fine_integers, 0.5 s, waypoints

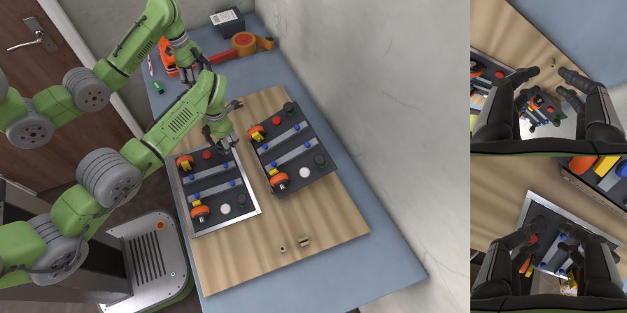R 547 66 107, -1 -1 -100, 45 -89 0, 30, tips 19 -23 147, 18 23 147, -18 23 147, -18 -23 147. L 566 294 166, 19 -25 -95, 79 62 0, 27, tips 18 22 147, 18 -22 147, -18 -22 146, -18 21 147. Base. Camera 470 -411 856, 12 48 -87, 93 -37 -8
54748,6567,10739,30526,7259,-154,2992,1855,-2289,14664,1842,2303,14653,-1842,2314,14662,-1842,-2316,14658,56601,29393,16599,12505,25644,-2011,2747,1825,2180,14696,1842,-2167,14685,-1842,-2186,14649,-1842,2146,14664,0,0,0

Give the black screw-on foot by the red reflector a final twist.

54873,8795,9575,30569,7320,-53,3002,1853,-2207,14697,1842,2280,14632,-1842,2325,14657,-1842,-2262,14638,56597,29338,16590,12537,25645,-1990,2755,1822,2197,14689,1842,-2197,14686,-1842,-2205,14637,-1842,2204,14666,3,-3,1
